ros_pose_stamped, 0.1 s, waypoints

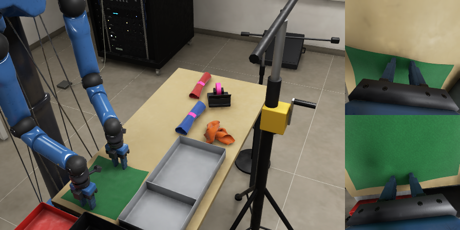R 389 -269 14, 0 -1 -100, 100 3 0, 35. L 382 -24 14, 0 0 -100, 100 3 0, 36. Base. Camera 1189 -912 1165, -40 69 -60, 89 46 -6
right_pose: {position: {x: 0.3886, y: -0.2685, z: 0.0137}, orientation: {x: 0.695, y: 0.719, z: -0.002, w: 0.002}}
right_gripper: {position: 0.0354}
left_pose: {position: {x: 0.3819, y: -0.0240, z: 0.0136}, orientation: {x: 0.697, y: 0.718, z: 0.001, w: 0.001}}
left_gripper: {position: 0.0361}
base: {forward: 0.0000, left: 0.0000, turn_left: 0.000}

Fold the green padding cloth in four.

right_pose: {position: {x: 0.3883, y: -0.2685, z: 0.0118}, orientation: {x: 0.695, y: 0.719, z: -0.002, w: 0.000}}
right_gripper: {position: 0.0303}
left_pose: {position: {x: 0.3812, y: -0.0236, z: 0.0104}, orientation: {x: 0.697, y: 0.718, z: 0.005, w: 0.004}}
left_gripper: {position: 0.0309}
base: {forward: 0.0000, left: -0.0003, turn_left: 0.000}
